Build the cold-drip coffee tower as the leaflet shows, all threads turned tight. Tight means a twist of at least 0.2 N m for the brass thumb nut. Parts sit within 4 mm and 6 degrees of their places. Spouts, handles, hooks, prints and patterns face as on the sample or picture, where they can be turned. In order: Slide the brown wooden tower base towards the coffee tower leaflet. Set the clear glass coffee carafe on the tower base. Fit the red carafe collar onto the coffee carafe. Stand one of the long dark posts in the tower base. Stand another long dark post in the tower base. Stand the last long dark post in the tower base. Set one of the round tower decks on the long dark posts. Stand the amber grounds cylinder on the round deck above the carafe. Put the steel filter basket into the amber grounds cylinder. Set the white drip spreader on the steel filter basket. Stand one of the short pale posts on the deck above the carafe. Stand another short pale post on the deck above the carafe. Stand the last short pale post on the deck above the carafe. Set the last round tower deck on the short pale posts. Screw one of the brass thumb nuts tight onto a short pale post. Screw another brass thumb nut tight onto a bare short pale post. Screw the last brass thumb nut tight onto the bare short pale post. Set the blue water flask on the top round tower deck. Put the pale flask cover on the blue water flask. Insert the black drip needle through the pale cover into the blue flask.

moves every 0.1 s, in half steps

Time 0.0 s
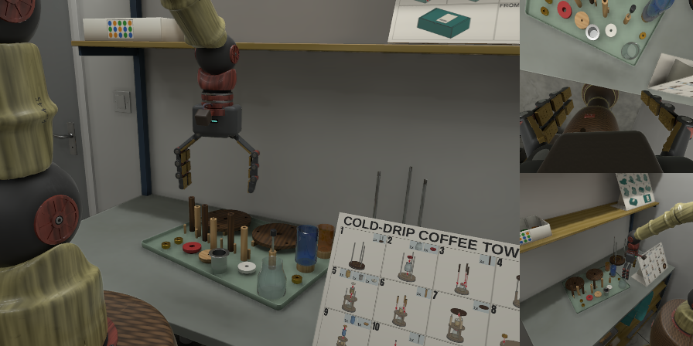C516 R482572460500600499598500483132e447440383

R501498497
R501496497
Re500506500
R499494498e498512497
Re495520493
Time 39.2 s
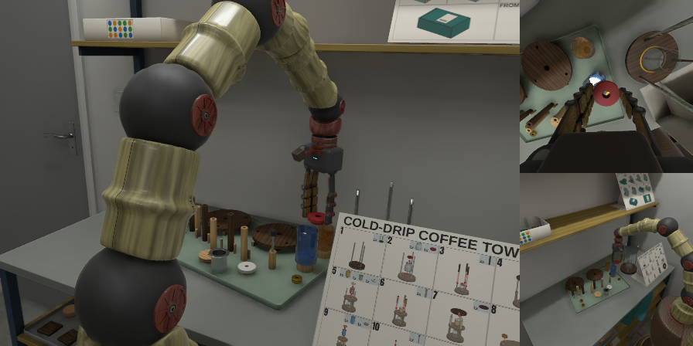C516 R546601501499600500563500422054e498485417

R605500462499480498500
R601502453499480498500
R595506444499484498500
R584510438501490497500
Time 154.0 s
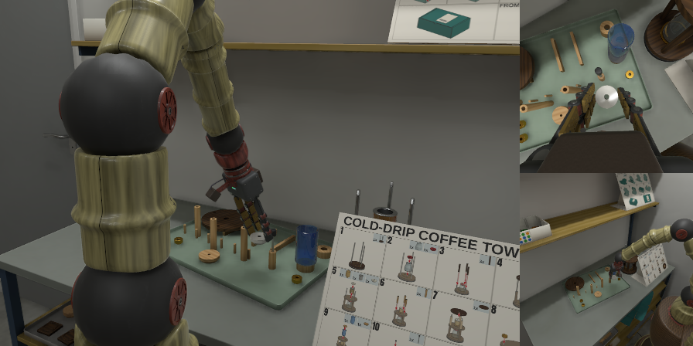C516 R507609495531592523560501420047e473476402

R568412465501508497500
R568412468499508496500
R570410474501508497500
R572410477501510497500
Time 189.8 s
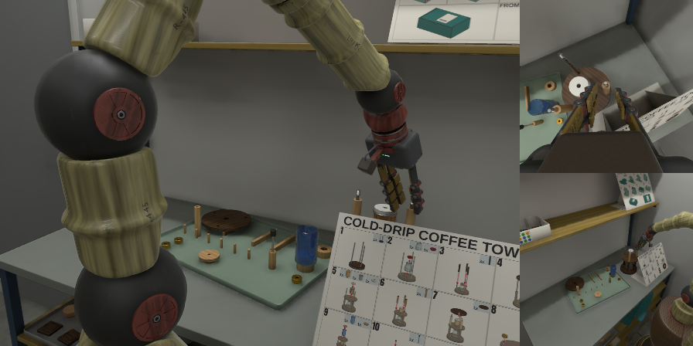C516 R582576460538587532565499424036e486467377

R462458487
R441464506500502500500
R417464523
R400472537502502499500
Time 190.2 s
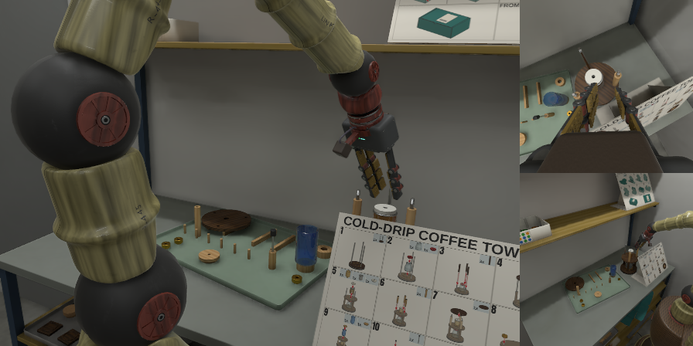C516 R569568463539586532564499423036e478465371

R395482548502502499500
R399496557502504499500
R404506566502504499500
R409516572504504499500
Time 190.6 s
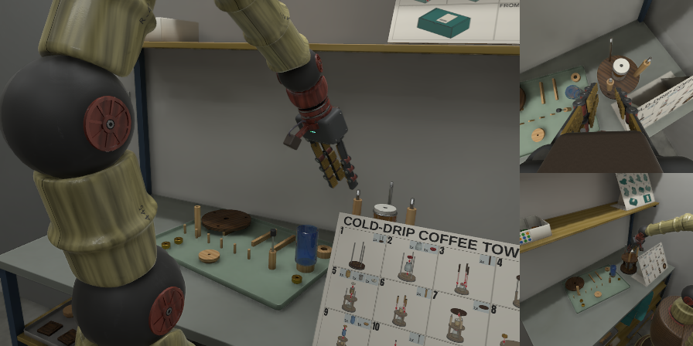C516 R548568475542585531562498422036e473465369

R410520574504504499500
R413524574504504499500
R416524575503504498500
R418528575503504498500
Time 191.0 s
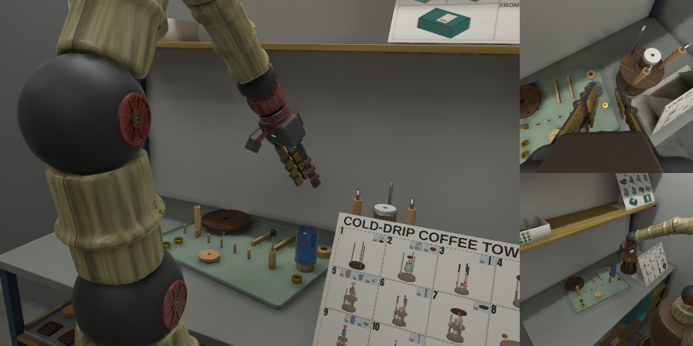C516 R530574491545583531559498419036e473467377

R417530577
R418532575504502499500
R420532574504504499500
R420534574503504498500
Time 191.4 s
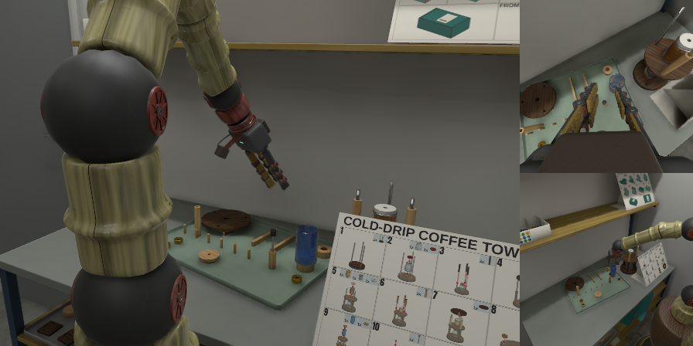C516 R513581507547582531556499417036e471472391

R418532575503504498500
R418534575505504497500
R419532573505504497500
R418532571505502497500
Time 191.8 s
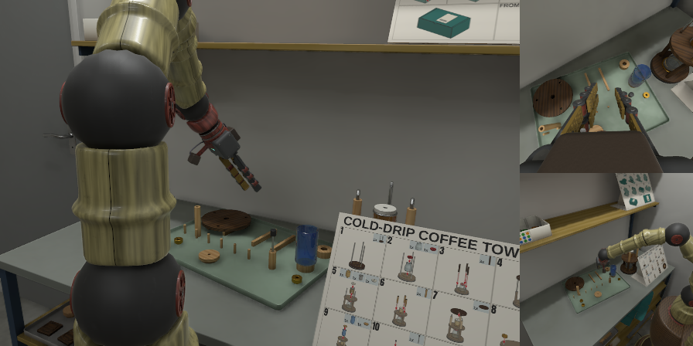C516 R495589523551580531553499415036e465479408

R417532569505502497500
R417532569505504497500
R415530568
R413530567503502498500
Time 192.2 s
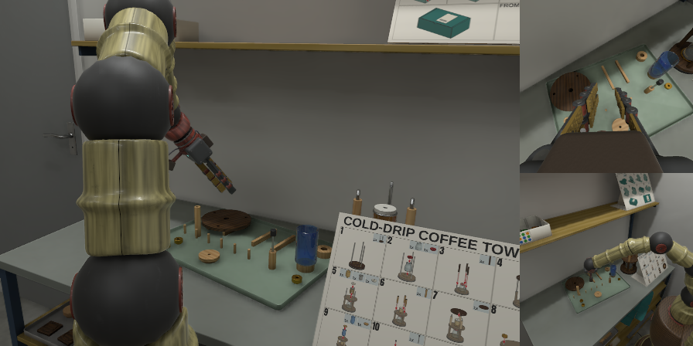C516 R477596538554578531551499414036e457489423

R413532564505502497500
R415532560503502498500
R421530554
R436528544503500501500
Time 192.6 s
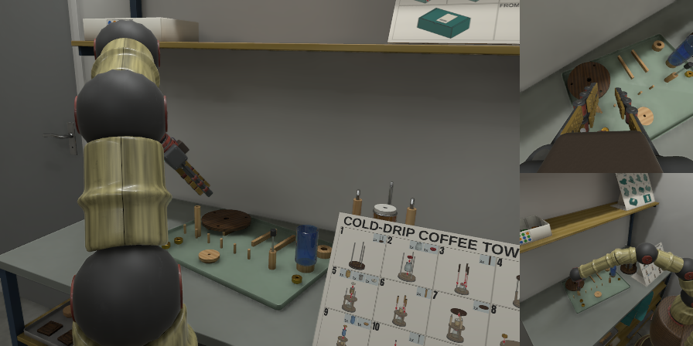C516 R459604551556577531549499413036e447501436

R451524534
R469516519
R484510509
R496504501
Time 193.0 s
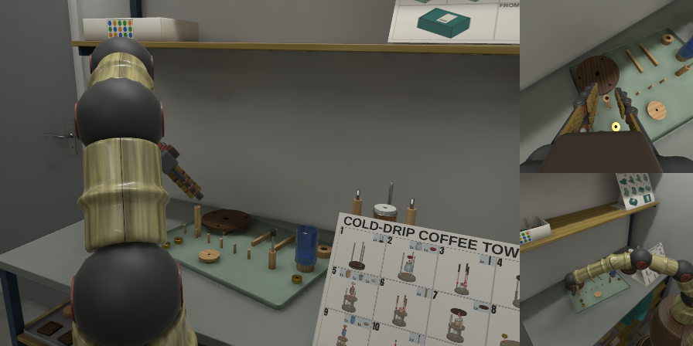C516 R453608555556576532549500413036e443508441

hold
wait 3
R503496498
R505496497
R505496497
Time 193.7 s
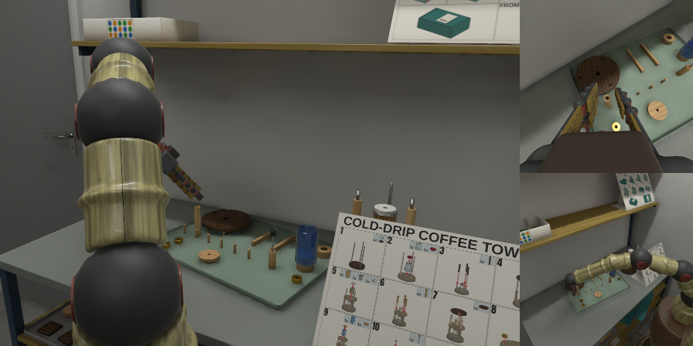C516 R453608555556576532550500413036e443508441

R503496498
hold
hold
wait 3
R505506497
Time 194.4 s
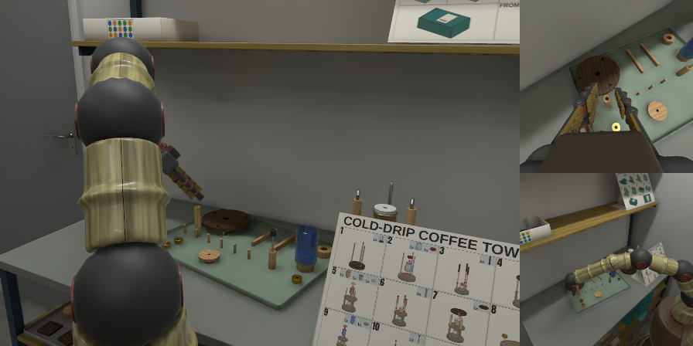C516 R453608555556576532550500413036e443508441

R506516498
R507528500
R504534499
R503540498
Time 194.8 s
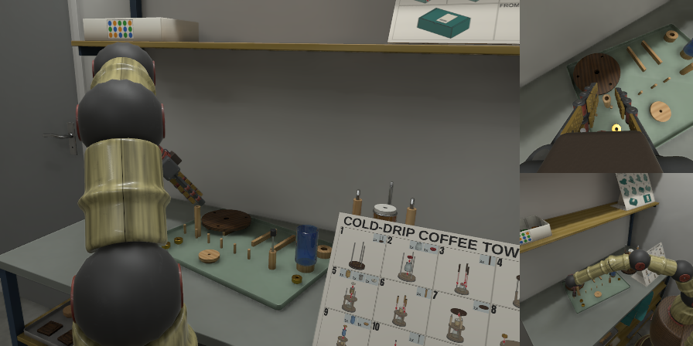C516 R454614555556577532550500413036e443511443

R502540496
R501536497
R501534497
R501524497
